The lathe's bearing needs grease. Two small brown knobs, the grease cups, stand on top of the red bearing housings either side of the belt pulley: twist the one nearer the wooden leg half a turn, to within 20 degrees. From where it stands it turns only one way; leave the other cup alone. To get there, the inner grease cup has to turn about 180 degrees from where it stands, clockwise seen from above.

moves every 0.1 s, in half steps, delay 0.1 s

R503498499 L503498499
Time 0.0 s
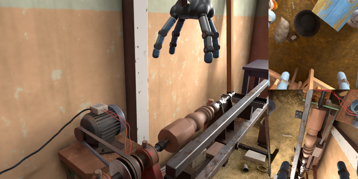C517 R538524414493600497470501595195t500390679i609500679m500609679r391500679e628395436 L555530245496599509579497561196t500610679i610500679m500390679r390500679e637475172

R500502496502494501500t500506500i494500500m500494500r506500500
R495508488504486505500t500512500i489500500m500489500r511500500
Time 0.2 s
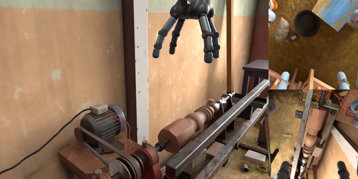C517 R538524414493600497470501595195t500391679i609500679m500609679r391500679e628395436 L555530245496599509579497561196t500610679i610500679m500390679r390500679e637475172

R492518482508478507500i489500500m500489500r511500500
R489524478511470509500t500509500i489500500m500489500r511500500
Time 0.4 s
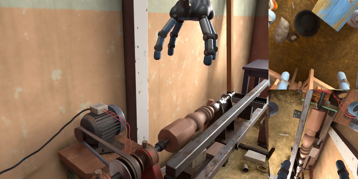C517 R537525412492600498463498593183t500399679i601500679m500601679r399500679e628396436 L555530245497600509579497562196t500610679i610500679m500390679r390500679e637475172

R486528476513466510500t500506500i489500500m500489500r511500500
R486528476513464510500t500505500i489500500m500489500r511500500e468512487
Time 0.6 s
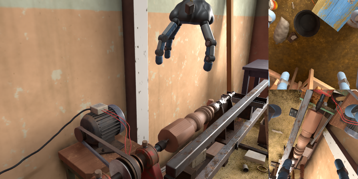C517 R536529410489599502452493588172t500404679i595500679m500595679r405500679e626397435 L555530245497600509579497562196t500610679i610500679m500390679r390500679e637475172

R487528474513464510500t500505500i489500500m500489500r511500500
R486528476514466508500t500507500i489500500m500489500r511500500
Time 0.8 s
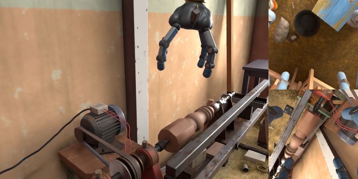C517 R533532408485599505441487580162t500407679i588500679m500588679r412500679e623398434 L555530245497600509579497562196t500610679i610500679m500390679r390500679e637475172

R487530474514466508500t500508500i489500500m500489500r511500500
R486530476515466506500t500508500i489500500m500489500r511500500
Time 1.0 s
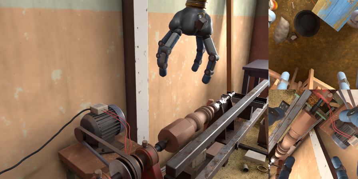C517 R531536405481598508431482570151t500411679i582500679m500582679r418500679e620400432 L555530245497600509579497562196t500610679i610500679m500390679r390500679e637475172

R486528476515464506500t500508500i489500500m500489500r511500500e486544488
R486528476517466507500t500509500i489500500m500489500r511500500e489548487
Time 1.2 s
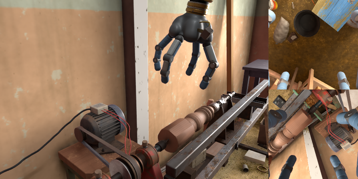C517 R529539403478597510423476559140t500416679i576500679m500576679r424500679e617402431 L555530245497600509579497562196t500610679i610500679m500390679r390500679e637475172

R488528477518466505500t500509500i488500500m500488500r512500500e478536483
R486528476518466505500t500509500i488500500m500488500r512500500e485546482
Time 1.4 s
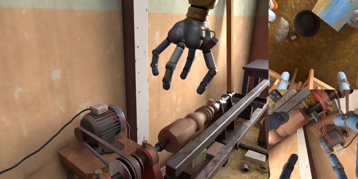C517 R527542401475596513416471547128t500422679i569500679m500569679r431500679e617407430 L555530245497600509579497562196t500610679i610500679m500390679r390500679e637475172

R484530475519468504500t500509500i488500500m500488500r512500500e489552482
R486530476520468505500t500511500i487500500m500487500r513500500e484546479
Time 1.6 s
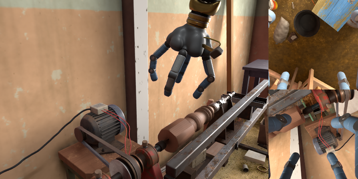C517 R525546398472595516411468533115t500427679i562500679m500562679r438500679e615411428 L555530245497600509579497562196t500610679i610500679m500390679r390500679e637475172

R487530474520468505500t500512500i487500500m500487500r513500500e487550479
R486528476521468503500t500512500i487500500m500487500r513500500e494556478
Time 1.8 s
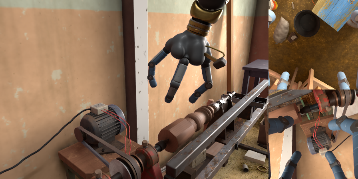C517 R523549396468593520409464519101t500434679i555500679m500555679r445500679e614416426 L555530245497600509579497562196t500610679i610500679m500390679r390500679e637475172

R486528476521468503500t500513500i487500500m500487500r513500500e497558477
R486528476521468503500t500513500i487500500m500487500r513500500e484544475
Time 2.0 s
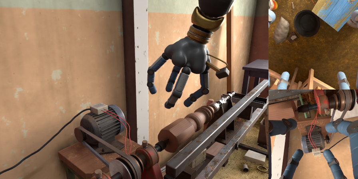C517 R521553394465591523407463505086t500442679i547500679m500547679r453500679e613422424 L555530245497600509579497562196t500610679i610500679m500390679r390500679e637475172

R486530476522468501500t500513499i487500499m500487499r513500499e482542471
R486530476522468501500t500513499i487500499m500487499r513500499e487548470
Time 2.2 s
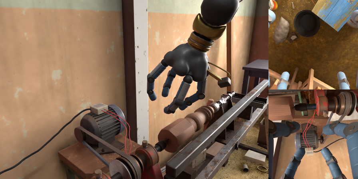C517 R519556391462589525408463490070t500450679i540500679m500540679r460500679e612427422 L555530245496600509579497562196t500610679i610500679m500390679r390500679e637475172

R485528473522470501500t500513500i488500500m500488500r512500500e492552470
R486530476523470499500t500512500i495500500m500495500r505500500e489552466
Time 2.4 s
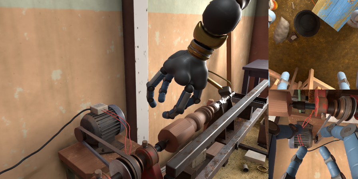C517 R517560389459587528410465476055t500458679i532500679m500532679r468500679e611431419 L555530245497600509579497562196t500610679i610500679m500390679r390500679e637475172

R486530476526470499500t500511500i495500500m500495500r505500500e478538465
R486528476526472499500t500501500i497500499m500497499r503500499e482542462
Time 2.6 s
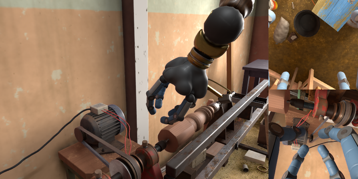C517 R515563387456584531413468462043t500465679i528500679m500528679r472500679e610437416 L555530245497600509579497562196t500610679i610500679m500390679r390500679e637475172

R486528476526472499500t500507497i485500494m500485494r515500494e485544462
R486530476526472499500t500502500i499500500m500499500r501500500e492548461
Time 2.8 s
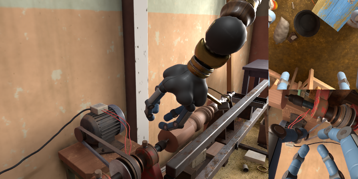C517 R513567384453582534417473450039t500468679i526500679m500526679r474500679e608441412 L555530245497600509579497562196t500610679i610500679m500390679r390500679e637475172

R489526478522476498500t500504501i502500501e491542463
R492520482517482498500t500502502e484524468
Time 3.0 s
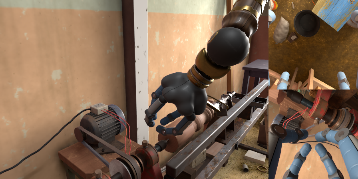C517 R511570382450579536423480439030t500471678i521500677m500521677r479500677e607446408 L555530245497600509579497562196t500610679i610500679m500390679r390500679e637475172

R494510490512488500500t500502499i497500499m500498499r502500499
Rt500502499i501500500m500502500r498500500
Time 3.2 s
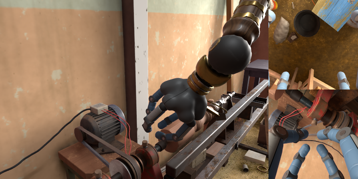C517 R510572380449577538427484434033t500472679i525500679m500525679r475500679e606448405 L555530245497600509579497562196t500610679i610500679m500390679r390500679e637475172

Rt500501500
R504496497500500500500i503500501m500503501r497500501
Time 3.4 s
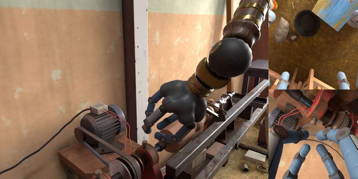C517 R509572380448577538428485433031t500473678i524500678m500524678r476500678e605449404 L555530245497600509579497562196t500610679i610500679m500390679r390500679e637475172

hold
R497502505495500493500
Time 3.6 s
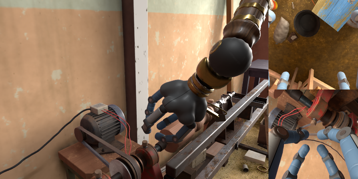C517 R509572380448577538428485433033t500474679i525500678m500526678r474500678e605448404 L555530245497600509579497562196t500610679i610500679m500390679r390500679e637475172

R486508517487500481500e480484498
R477510524482500474500e481486496
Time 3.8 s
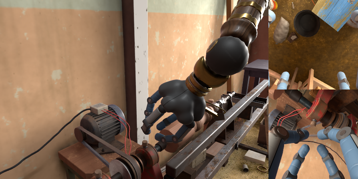C517 R509573381451580536427486433033t500474679i526500679m500526679r474500679e604448404 L555530245496599509579497562196t500610679i610500679m500390679r390500679e637475172

R479512520481500473500e475486491
R483514518481500473500
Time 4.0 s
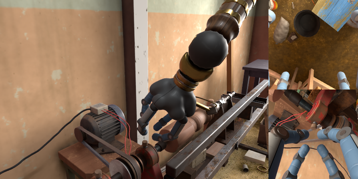C517 R506575384460587530426489434033t500474679i526500679m500526679r474500679e603446404 L555530245497600509579497562196t500610679i610500679m500390679r390500679e637475172

R486514517481500473500
R488514514481500473500
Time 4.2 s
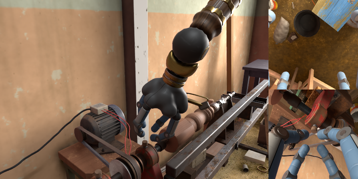C517 R505578385469592524425492435033t500474679i526500679m500526679r474500679e599444403 L555530245496600509579497562196t500610679i610500679m500390679r390500679e637475172

R490516510481500473500
R492518507481500473500
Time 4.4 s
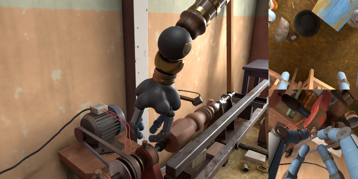C517 R503580387478596517424494435033t500474679i526500679m500526679r474500679e595443400 L555530245496600509579497562196t500610679i610500679m500390679r390500679e637475172

R494520506481500473500
R499524502483500481500
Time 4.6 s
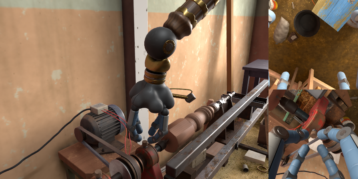C517 R502582388488599510424497436033t500474679i526500679m500526679r474500679e591444395 L555530245496600509579497562196t500610679i610500679m500390679r390500679e637475172

R504526497t500501500
R505522498t500505500i495500500m500496500r504500500
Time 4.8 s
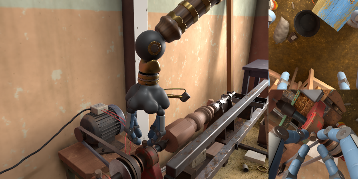C517 R502586388494600504423498436033t500474679i526500679m500526679r474500679e588448389 L555530245497600509579497562196t500610679i610500679m500390679r390500679e637475172

R503514499
R503506499t500505500m500495500r505500500
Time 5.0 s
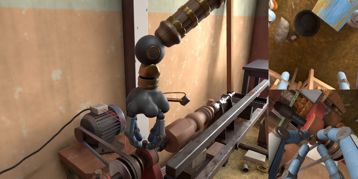C517 R502588388494600504423498436029t500476679i524500679m500525679r475500679e588451385 L555530245497600509579497562196t500610679i610500679m500390679r390500679e637475172

R504500497t500505500i495500500m500495500r505500500
Rt500505500i495500500m500495500r505500500
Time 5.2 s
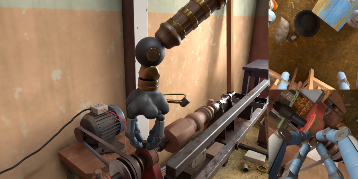C517 R502589388494600504423498436024t500479679i521500679m500522679r478500679e588452384 L555530245496600509579497562196t500610679i610500679m500390679r390500679e637475172

Rt500505500i495500500m500495500r505500500
Rt500505500i495500500m500495500r505500500
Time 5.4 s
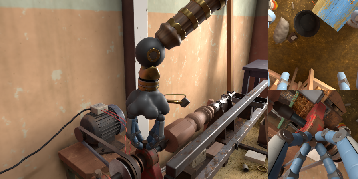C517 R502589388494600504423498436017t500482679i518500679m500519679r481500679e588452384 L555530245497600509579497562196t500610679i610500679m500390679r390500679e637475172

Rt500500499i495500500m500495500r505500500
Ri499500500m500494500r501500500
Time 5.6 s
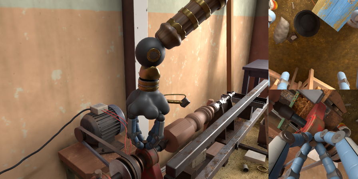C517 R502589388494600504423498436015t500483680i517500680m500517679r482500680e588452384 L555530245497600509579497562196t500610679i610500679m500390679r390500679e637475172

Rt500507496i492500495m500492495r508500495
Rt500515493i482500489m500483489r518500489
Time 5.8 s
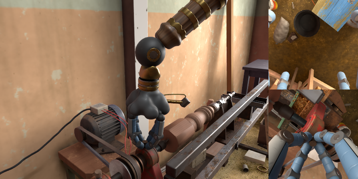C517 R502589388494600504423498436015t500482679i517500680m500516680r482500680e588452384 L555530245497599509579497562196t500610679i610500679m500390679r390500679e637475172

Rt500521489i473500482m500475482r527500482
R504496497500516500500t500520488i473500482m500474482r527500482
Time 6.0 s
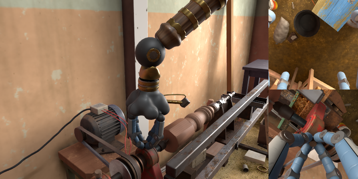C517 R502589388494600504423498436012t500484679i515500679m500516679r484500679e588452384 L555530245497600509579497562196t500610679i610500679m500390679r390500679e637475172

R502494497497540501500e487502481
R502494497496562503500t500519489
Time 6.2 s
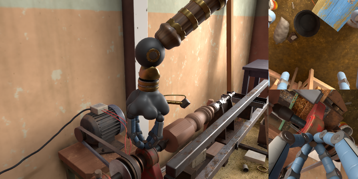C517 R502589388495600504418498443011t500485679i515500678m500515678r484501678e588452383 L555530245497600509579497562196t500610679i610500679m500390679r390500679e637475172

R502494497495582504500r526499483
R504494497495592504500
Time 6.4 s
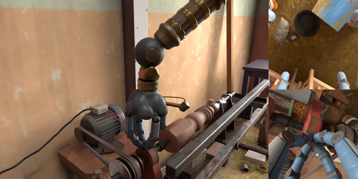C517 R502589388495600504406496466011t500485679i515500678m500515678r484501678e587452383 L555530245497600509579497562196t500610679i610500679m500390679r390500679e637475172

R504494497495596504500e495502488
R503494499494596506500
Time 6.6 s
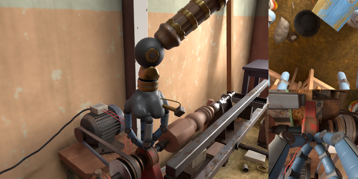C517 R502589388495600504401495511011t500486678i515500678m501516679r484501678e587452383 L555530245497600509579497562196t500610679i610500679m500390679r390500679e637475172

R501494498494594506500
R502494497494594506500
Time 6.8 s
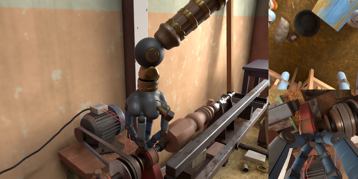C517 R502589388495600504407494537011t500485679i515500679m501516679r484501678e587452383 L555530245497600509579497562196t500610679i610500679m500390679r390500679e637475172

R502494497494596506500e512524486
R502494497494598506500t500518489m498473481r526497483e522538481
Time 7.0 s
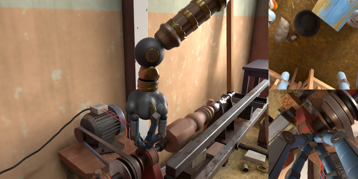C517 R502589388495600504426493567011t500486678i515500679m501516679r484502678e588453383 L555530245497600509579497562196t500610679i610500679m500390679r390500679e637475172

R502494497494598506500e524544474
R504494497496596507500
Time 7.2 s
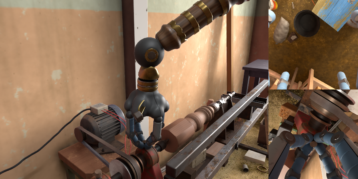C517 R502589388495600504465495593011t500486678i515500679m501516679r484502678e592459380 L555530245497600509579497562196t500610679i610500679m500390679r390500679e637475172

R504494497497596505500
R503494499495596504500i473500482r525496484
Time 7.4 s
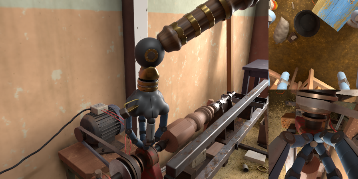C517 R502589388495600504491495600011t500486678i515500679m501516679r485502678e594461380 L555530245497600509579497562196t500610679i610500679m500390679r390500679e637475172

R504494497494596506500
R504494497496594507500
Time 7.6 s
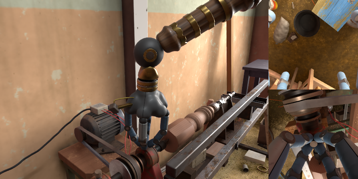C517 R502589388495600504527498596011t500486678i515500679m501516678r485501678e594462379 L555530245497600509579497562196t500610679i610500679m500390679r390500679e637475172

R504494497497588505500
R504494497497574505500e493502492
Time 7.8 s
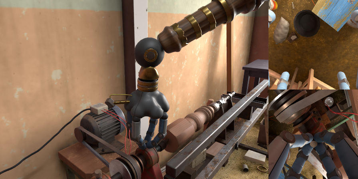C517 R502589388495600504559500581011t500486678i515500679m501516678r485501678e595463378 L555530245497600509579497562196t500610679i610500679m500390679r390500679e637475172

R504494497498554503500t500511494i483501490m498483490r515497491
R504492497499526502500t500502499i497500499m499497499r503500499
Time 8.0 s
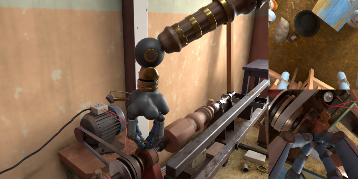C517 R502589388495600504580502560011t500485679i516500679m502516678r485501678e595464378 L555530245497600509579497562196t500610679i610500679m500390679r390500679e637475172

Rt500499500i501500500m500501500r499500500
Rt500499500i501500500m500501500r498500500
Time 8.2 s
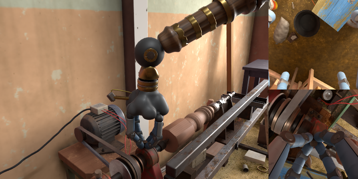C517 R502589388495600504582502558013t500484679i517500680m502517679r484502678e595464378 L555530245497600509579497562196t500610679i610500679m500390679r390500679e637475172

Rt500498499i501500499m500501499r498500499
Rt500498499i502500499m500502499r498500499
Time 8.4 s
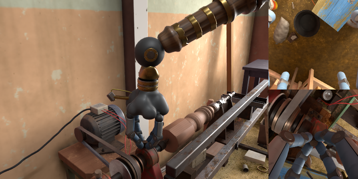C517 R502589388495600504582502558016t500483679i518500680m502518679r483502678e595464378 L555530245497600509579497562196t500610679i610500679m500390679r390500679e637475172

Rt500493499i507500498m499507499r493499500
Rt500488500i512500499m498513499r488499501
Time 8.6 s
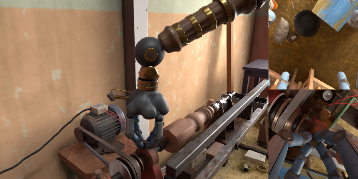C517 R502589388494600504581502558018t500482678i519500679m502519679r482502677e596464378 L555530245497600509579497562196t500610679i610500679m500390679r390500679e637475172

Rm498510500
Ri507500501m499506501r493499501
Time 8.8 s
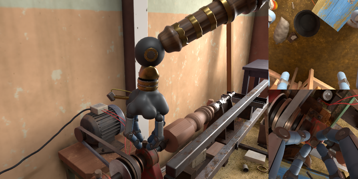C517 R502589388494600504581502558032t500474678i525500678m501526678r475501678e596464378 L555530245497599509579497562196t500610679i610500679m500390679r390500679e637475172

hold
hold
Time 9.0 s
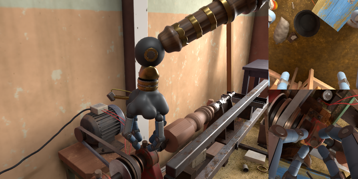C517 R502589388494600504581502558040t500471678i530500679m500530679r471500679e596464378 L555530245497600509579497562196t500610679i610500679m500390679r390500679e637475172

hold
hold
R504494497
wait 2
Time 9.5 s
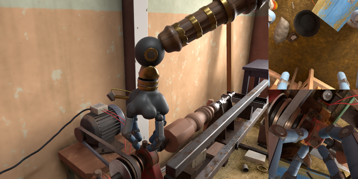C517 R502589388494600504581502558040t500471678i530500679m500530679r471500679e596464378 L555530245497600509579497562196t500610679i610500679m500390679r390500679e637475172

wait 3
R506492497
R508492498
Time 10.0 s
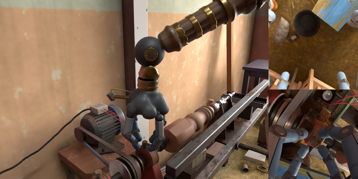C517 R502589388494600504581502558040t500471678i530500679m500530679r471500679e596464378 L555530245497600509579497562196t500610679i610500679m500390679r390500679e637475172

hold
hold
